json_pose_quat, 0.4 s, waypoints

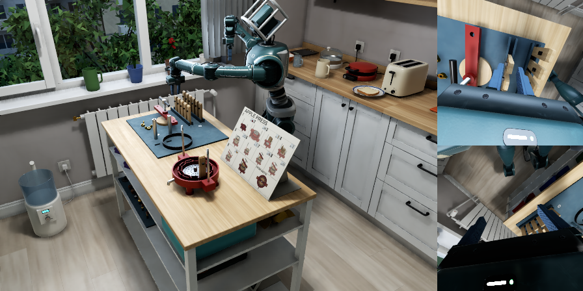R 249 -151 360, -1 0 -100, -1 100 0, 110. L 596 -39 157, 8 -15 -98, -87 -50 0, 28. Base. Camera 315 2151 1000, 0 -87 -49, -100 0 -1
{"right": {"position": [0.249, -0.151, 0.360], "rotation": [0.003, 0.006, -1.000, 0.002], "gripper": 0.110}, "left": {"position": [0.596, -0.039, 0.157], "rotation": [0.045, 0.863, -0.498, 0.075], "gripper": 0.028}, "base": [0.000, 0.000, 0.000]}

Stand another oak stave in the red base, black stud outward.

{"left": {"position": [0.595, -0.039, 0.120], "rotation": [0.045, 0.863, -0.497, 0.076]}}
